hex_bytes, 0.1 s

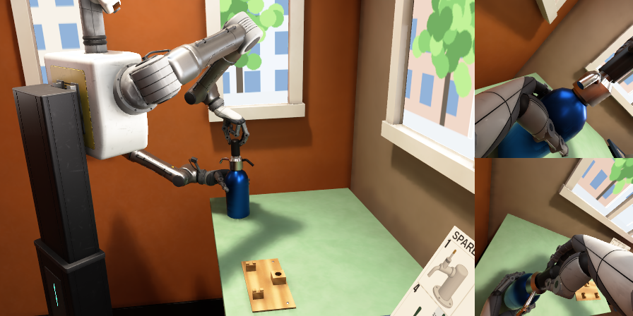R -23 488 1650, 0 100 0, 95 0 -31, 24, tips 15 31 133, 26 68 134, 7 74 135, -11 46 60. L -21 669 1652, 63 17 -76, -77 1 -64, 90, tips 9 5 134, 26 -101 135, 7 -102 135, -11 -103 131. Base. Camera 1564, -1 32 95, 100 3 0

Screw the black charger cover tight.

800800800800800800E687F975F83380D83980D80786682D8008008008097FE7FA80080080043A7E68B37ED8137868008067C08008067D97FA800800800
